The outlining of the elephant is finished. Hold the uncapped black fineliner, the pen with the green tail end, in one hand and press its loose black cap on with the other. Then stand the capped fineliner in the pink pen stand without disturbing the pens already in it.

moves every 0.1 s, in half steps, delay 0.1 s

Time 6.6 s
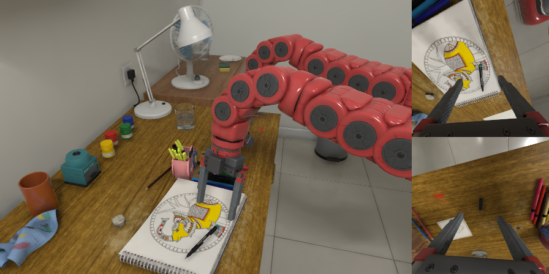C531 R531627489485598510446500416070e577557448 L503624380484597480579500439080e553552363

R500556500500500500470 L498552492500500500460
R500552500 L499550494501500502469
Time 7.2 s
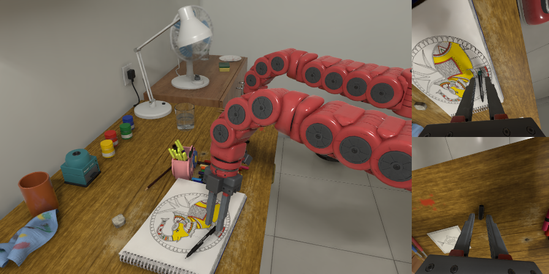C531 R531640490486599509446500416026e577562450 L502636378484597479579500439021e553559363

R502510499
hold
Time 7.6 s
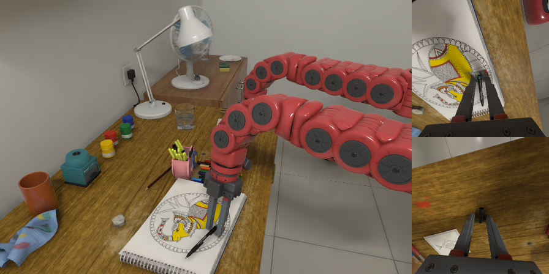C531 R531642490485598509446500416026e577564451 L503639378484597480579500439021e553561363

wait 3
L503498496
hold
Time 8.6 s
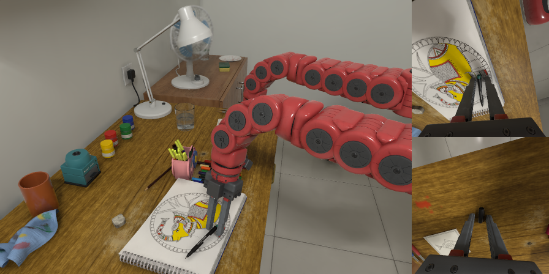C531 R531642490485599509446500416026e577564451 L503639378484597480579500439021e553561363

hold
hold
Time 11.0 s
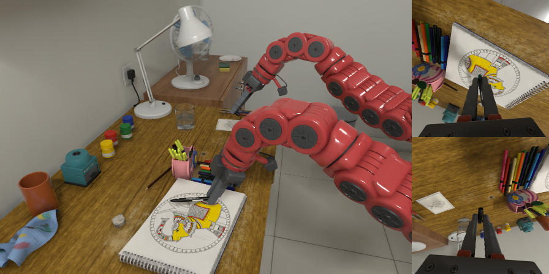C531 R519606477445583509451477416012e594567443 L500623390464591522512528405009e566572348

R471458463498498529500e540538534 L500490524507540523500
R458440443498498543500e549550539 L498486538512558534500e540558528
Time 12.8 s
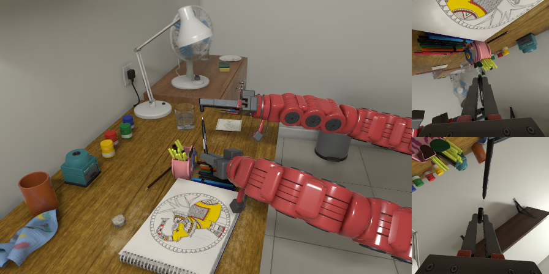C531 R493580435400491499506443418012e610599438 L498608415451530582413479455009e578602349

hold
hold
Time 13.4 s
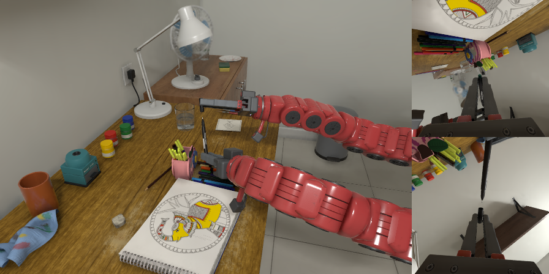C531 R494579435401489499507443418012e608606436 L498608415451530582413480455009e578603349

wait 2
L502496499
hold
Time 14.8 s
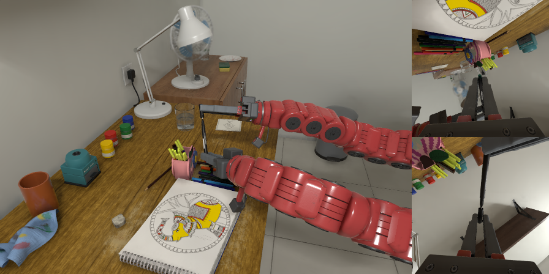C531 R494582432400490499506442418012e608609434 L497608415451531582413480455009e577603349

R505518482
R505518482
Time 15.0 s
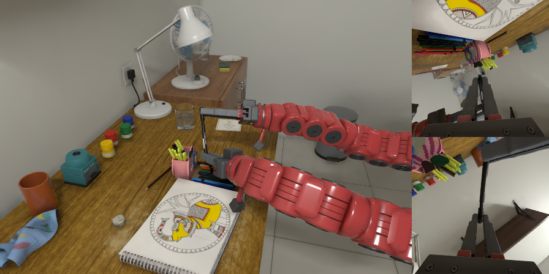C531 R494584431400490499506442419012e608610433 L497608415451531582413480455009e577603349

R505518482
R504516485500498500500
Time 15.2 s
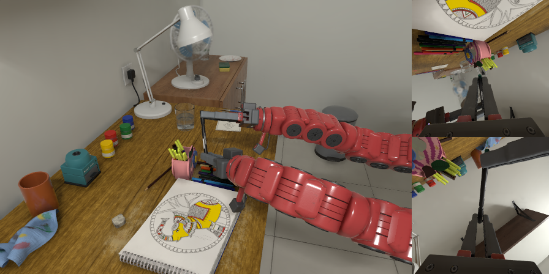C531 R494586429400490499506442419012e608612432 L497608415451531582413480455009e577603349

R504516485
R503516483
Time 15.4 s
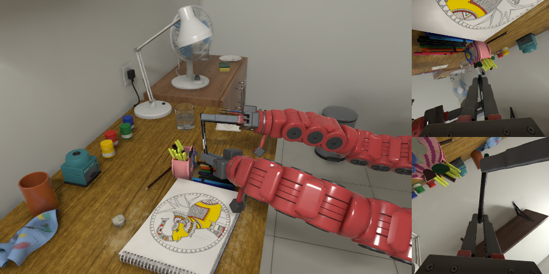C531 R494587428401490499507443418012e609613431 L497608415451531581413480455009e577603349

R505516482 L501492502
R506516484
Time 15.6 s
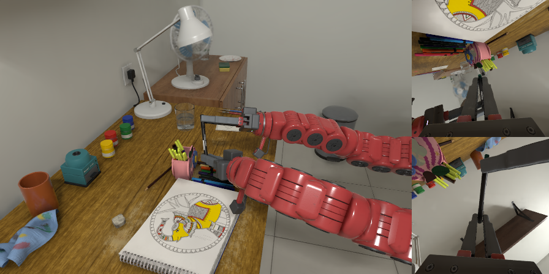C531 R494588428401489499507443418012e609614430 L497609414451531581413479455009e578603349

R505514487
R504508494
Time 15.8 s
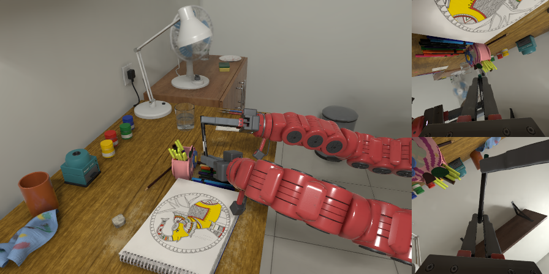C531 R494588427401489499507443418012e609615429 L497609414451532581413480455009e578603349

R502498499
R502492504
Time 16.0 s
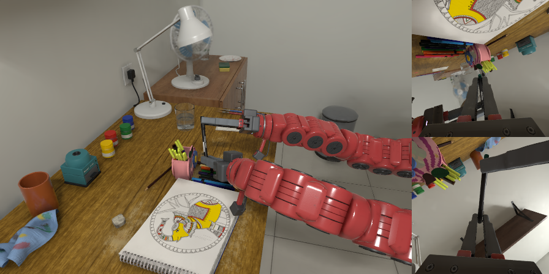C531 R494588427401488499507443418012e609615429 L497610413451532581413479455009e578603349

R503488505
R503488505
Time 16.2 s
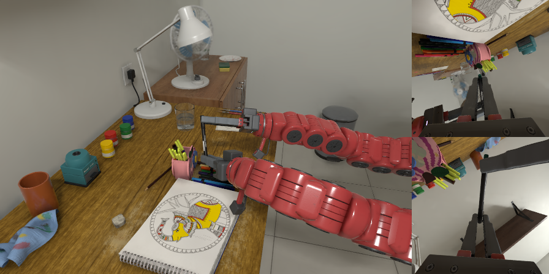C531 R494588428401489499507442419012e609614430 L497609414451532581413480455009e577603349

R502490504
hold
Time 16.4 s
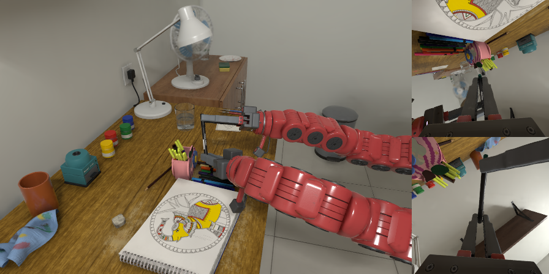C531 R494587428401490498507442419012e609613431 L497608415451531581413480455009e577603349

hold
hold
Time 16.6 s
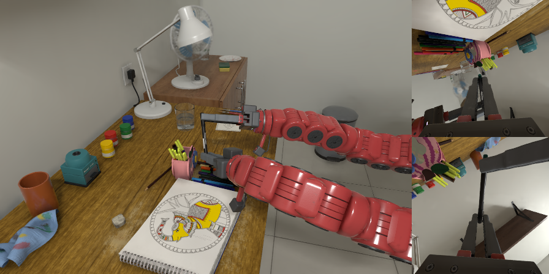C531 R494586428401490498507442419012e609612432 L497608415451531582413480455009e577602349

R502498499500500500520
R502500499499500498500
R500502500501492484500e498470523
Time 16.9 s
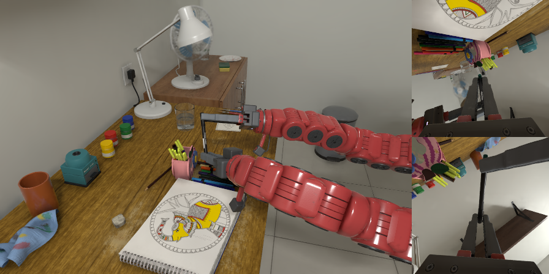C531 R494586428401490498507442419012e609612432 L497608415451531582413480455009e577602349

R499502498502482471500
R498500496504470456500
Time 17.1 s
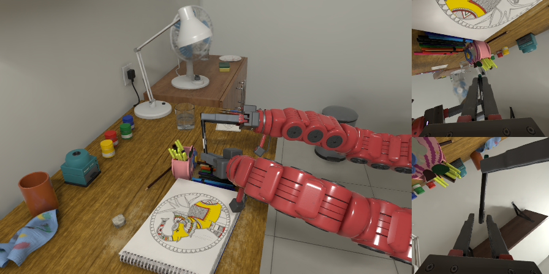C531 R494587429400492498507442419032e609611432 L497608415451531582413480455009e577603349

R499500494505460445500
R500500491507454439500
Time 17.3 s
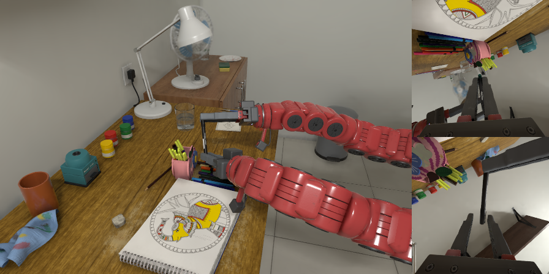C531 R494587429400502492505442419032e608606437 L497608415451530582413480455009e577603349

R503496488505450436500
R505496487505454440500 L502498499
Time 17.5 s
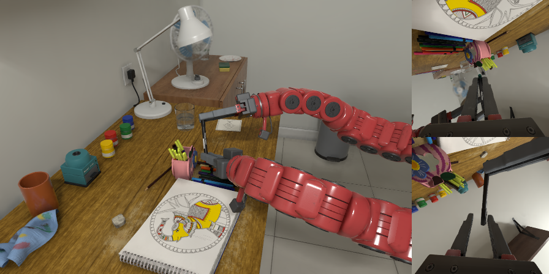C531 R493588429404519481505442419032e603599441 L497608415451531582413479455009e577603349

R507496488505460445468
R508496489505470458500
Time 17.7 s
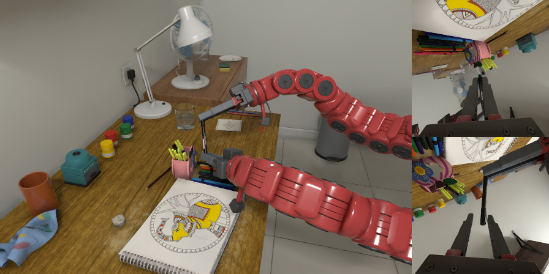C531 R493588428412535469506442419032e596590443 L497608415451531582413480455009e577603349

hold
R505496496501492488500
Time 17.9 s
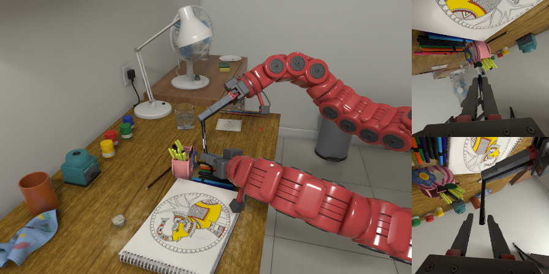C531 R493588428420546461507442419027e590581444 L497608415451531582413480455009e578603349

hold
hold
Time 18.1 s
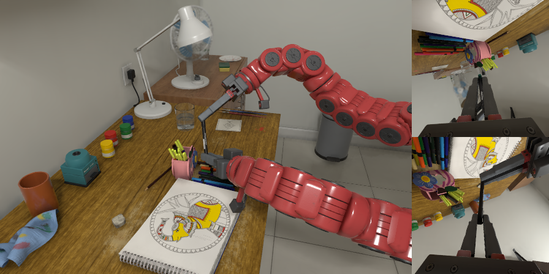C531 R494588427424550458507442418012e588578444 L498608415451531582413479456009e578603349

hold
hold
L499494498501500502523
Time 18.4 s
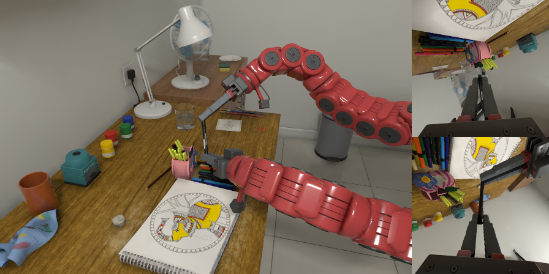C531 R494588427424550458507443418012e588578444 L498608415451531582413479456009e578603349

hold
hold
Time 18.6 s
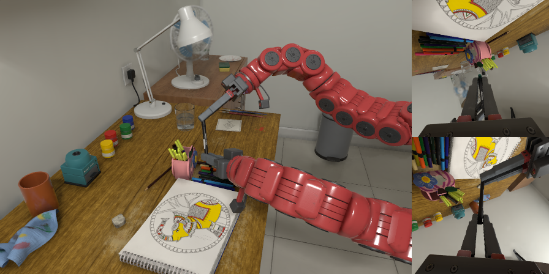C531 R494588427424550458507442419012e588578444 L498608415451531582413479456014e578603349

hold
L504496494
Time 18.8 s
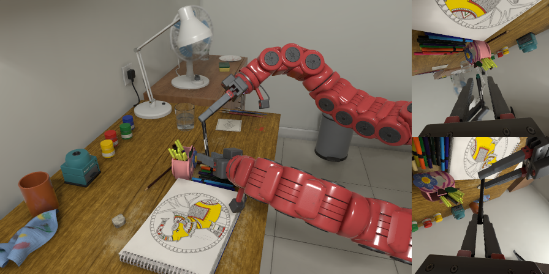C531 R494588427425550458507442419012e587578444 L497608415451531582413479456032e577603349

L514488474
R498492501503500501500 L524478447
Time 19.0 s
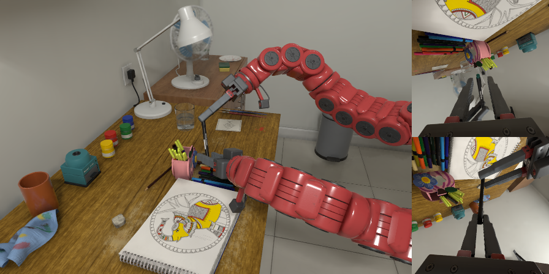C531 R494588427424550458507442419012e587578444 L498608414451530582413479456032e577603349

R492476511508500503500 L530466418
R479456525520498506500 L528458400
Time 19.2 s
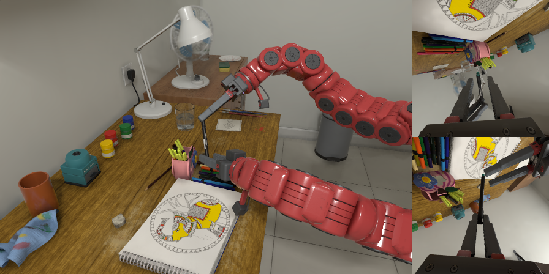C531 R493588427424550458507443418012e587578444 L500606410451530582413479456032e579603349

R462442546536498512500 L522456397500500500500e502484466
R447446567553496515500 L515460405
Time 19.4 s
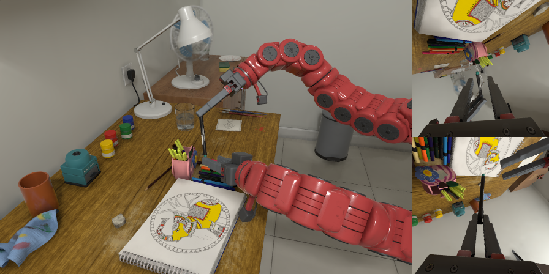C531 R492584430424551460509448415012e586575444 L502603402451530582413479455032e581603347

R433462584567494515500 L507468421
R430490590573492514500 L505472440
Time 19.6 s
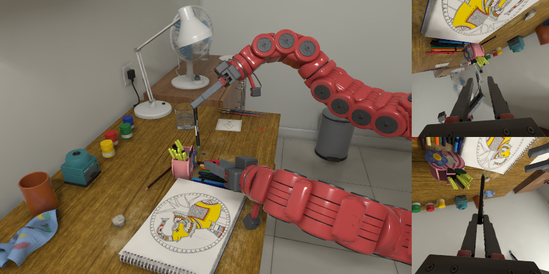C531 R487580435422553467512461409012e582569442 L503600395451530581413479455032e581602344

R442528578567494511500 L502480462
R458558557554496508500
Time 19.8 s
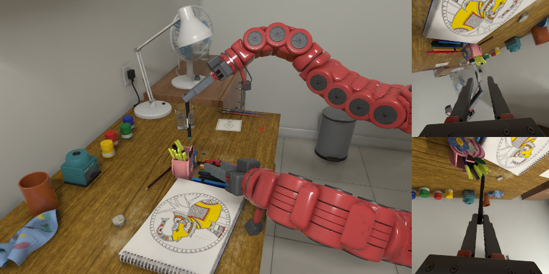C531 R481579442421556475516479404012e577563441 L503598390451530581413479455032e580601342

R479570534534498506500 L501494493
R490564520
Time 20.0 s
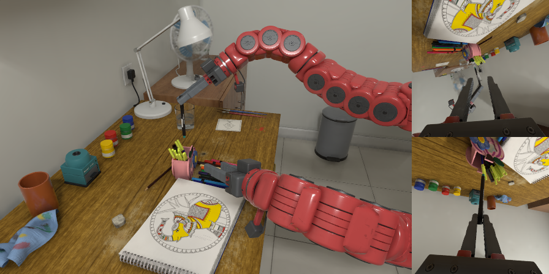C531 R477584446420557482518494402012e575562440 L503598388451530582413479455032e579600341

R497544508507500501500
hold
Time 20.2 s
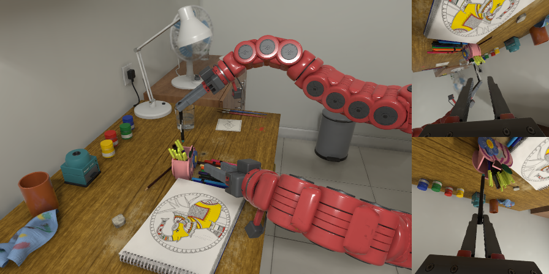C531 R477590448420557484518498402012e575566439 L503598388451530582413479455032e579600340

hold
hold
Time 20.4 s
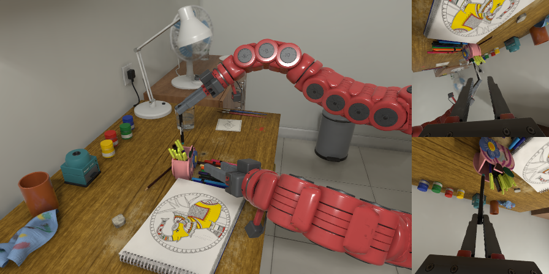C531 R476591448420557485518499402012e575568439 L503598388451530582413479455032e579600340

hold
hold
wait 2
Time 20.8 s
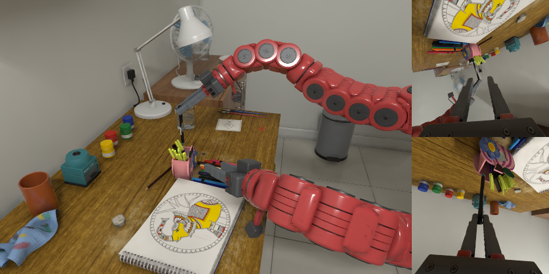C531 R476591448420558485518499402012e575568439 L503598388451530582413479455032e579600340

R504496503 L503498501
hold
hold
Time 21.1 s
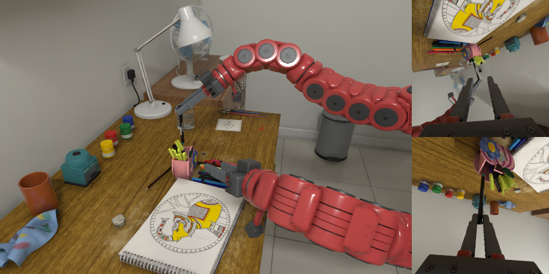C531 R477591448420558485518499402012e575568439 L503598389451530582413479455032e579600340

hold
hold
R499510498499500503500
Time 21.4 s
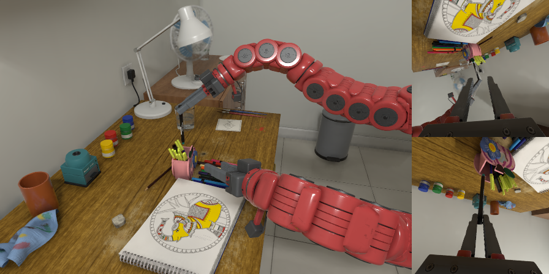C531 R477591449420558485518499402012e575568439 L503598389451530582413479455032e579600340

R498522496498500505500
R496538497
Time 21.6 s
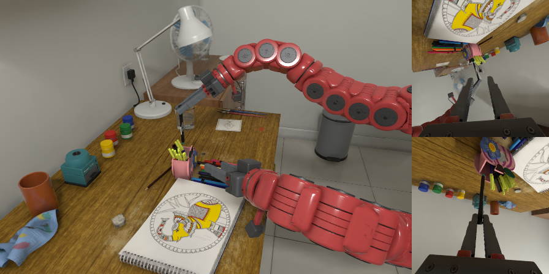C531 R477591449420557485518499402012e575568439 L503598389451530582413479455032e579600340

R496548497
R497552499
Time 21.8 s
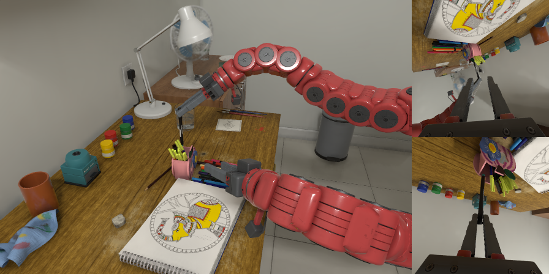C531 R476594449419556485518499402012e575571440 L503598389451530582413479455032e579600340

R497550499
R498540501
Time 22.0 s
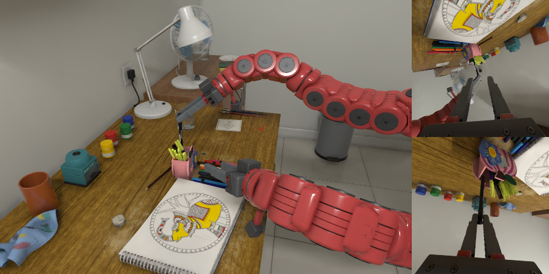C531 R476599448419556484518498402012e576574440 L503598389451530582413479455032e579600340

R500532500
hold
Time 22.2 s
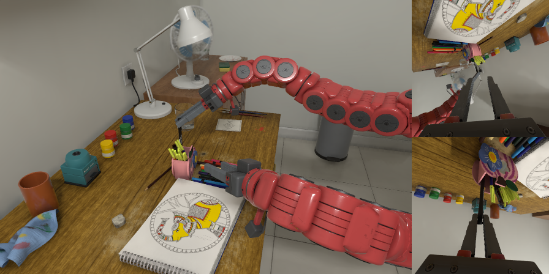C531 R475603449418556484518498402012e576576440 L503598389451530582413479455032e579600340

R503510501
hold
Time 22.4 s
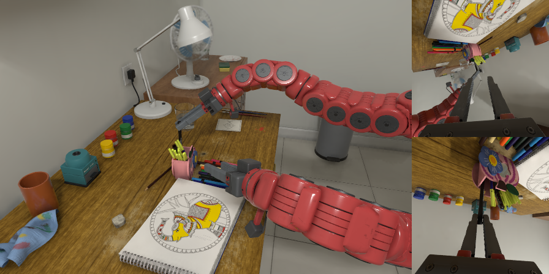C531 R475605449418556484518498402012e576577440 L503598389451530582413479455032e579600340

hold
R502496499
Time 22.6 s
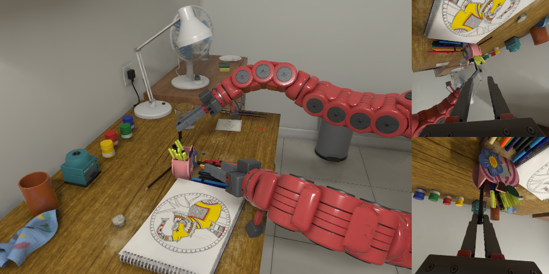C531 R475606449418556484518498402012e576578440 L503598389451530582413479455032e579600340

hold
hold
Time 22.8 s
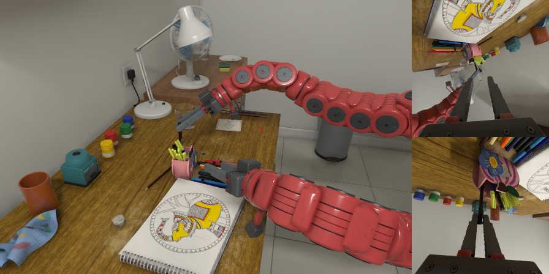C531 R475606449418556484518498402012e576578440 L503598389451530582413479455032e579600340

hold
hold
R501496497
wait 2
R502500499
R502504499
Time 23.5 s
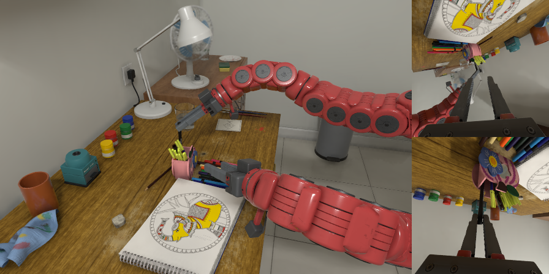C531 R475605449418556484518498402012e576578439 L503598389451530582413479455032e579600340

R503508501502500499500
R503508501
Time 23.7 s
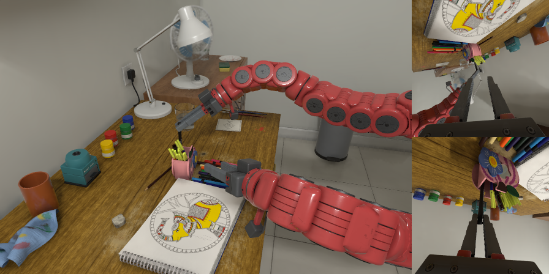C531 R475606449418556484518498402012e576578439 L503598389451530582413479455032e579600340

R503510501
R502510499
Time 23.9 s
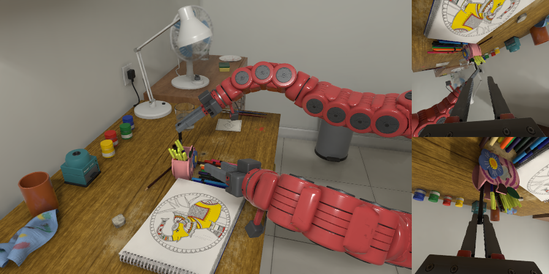C531 R475607449419556485518499402012e576578439 L503598389451530582413479455032e579600340

R502510499
R500510500
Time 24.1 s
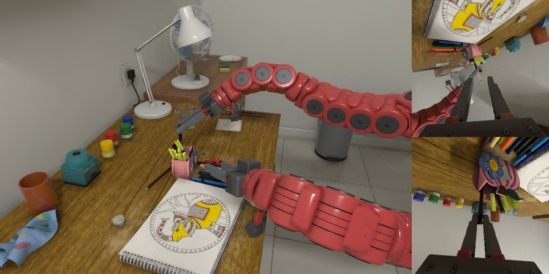C531 R475608449419556485518499402012e576579439 L503598389451530582413479455032e579600340

R502510499
R502510499
